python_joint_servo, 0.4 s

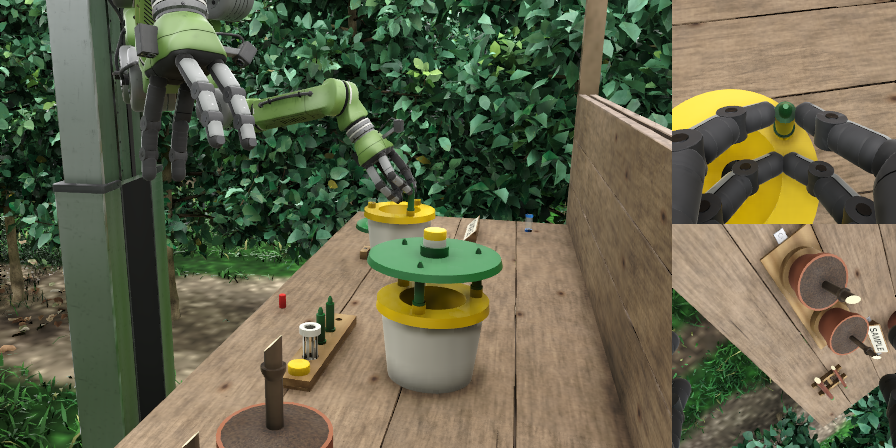R joints 60 1 76 53 128 138 105, 343 -655 353, 19 -32 -93, 76 -56 34, 126, tips 18 -74 147, 18 74 147, -18 74 147, -18 -74 147. L joints -15 -44 69 77 21 -76 112, 515 82 169, 60 -15 -79, -25 -97 0, 10, tips 19 13 146, 18 -13 147, -18 -6 146, -18 6 146. Torso joints 806. Base. Camera 610 -1312 453, -17 95 -25, 99 17 0
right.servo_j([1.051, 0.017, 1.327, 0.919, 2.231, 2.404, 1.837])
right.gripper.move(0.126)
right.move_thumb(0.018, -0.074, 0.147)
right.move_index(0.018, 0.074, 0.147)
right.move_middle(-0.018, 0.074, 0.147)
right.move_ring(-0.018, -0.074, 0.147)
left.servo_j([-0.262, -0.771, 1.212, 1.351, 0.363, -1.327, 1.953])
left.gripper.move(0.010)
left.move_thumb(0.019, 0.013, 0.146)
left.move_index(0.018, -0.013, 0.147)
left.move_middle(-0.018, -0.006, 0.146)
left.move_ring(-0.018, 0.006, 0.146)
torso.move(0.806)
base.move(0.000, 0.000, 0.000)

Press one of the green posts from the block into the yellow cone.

right.servo_j([1.052, 0.017, 1.325, 0.919, 2.232, 2.403, 1.838])
left.servo_j([-0.262, -0.766, 1.211, 1.344, 0.365, -1.330, 1.954])
left.gripper.move(0.021)
left.move_thumb(0.019, 0.021, 0.146)
left.move_index(0.018, -0.019, 0.146)
left.move_middle(-0.018, -0.016, 0.146)
left.move_ring(-0.018, 0.015, 0.146)
